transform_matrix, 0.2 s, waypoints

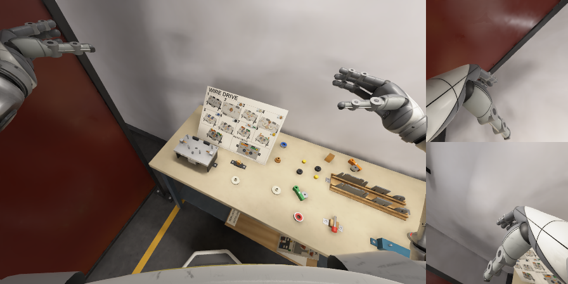R 465 -340 544, 42 91 3, 91 -42 2, 104, tips 9 -10 133, 25 112 135, 7 113 135, -11 113 131. L 550 285 636, 82 -56 -10, -56 -82 -7, 104, tips 9 10 133, 25 -112 135, 6 -113 135, -11 -113 131. Base. Camera 128 -7 781, 62 -3 -78, -5 -100 0
right matrix: -0.032 0.908 0.419 0.465 -0.014 -0.419 0.908 -0.340 0.999 0.023 0.027 0.544; gripper: 0.104; thumb: 0.009 -0.010 0.133; index: 0.025 0.112 0.135; middle: 0.007 0.113 0.135; ring: -0.011 0.113 0.131
left matrix: 0.042 -0.564 0.825 0.550 -0.117 -0.823 -0.556 0.285 0.992 -0.073 -0.101 0.636; gripper: 0.104; thumb: 0.009 0.010 0.133; index: 0.025 -0.112 0.135; middle: 0.006 -0.113 0.135; ring: -0.011 -0.113 0.131
base: 0.000 0.000 0.000

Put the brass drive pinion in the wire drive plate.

right matrix: -0.033 0.908 0.418 0.466 -0.011 -0.418 0.908 -0.334 0.999 0.025 0.024 0.545
left matrix: 0.043 -0.562 0.826 0.552 -0.114 -0.824 -0.555 0.291 0.993 -0.070 -0.099 0.635
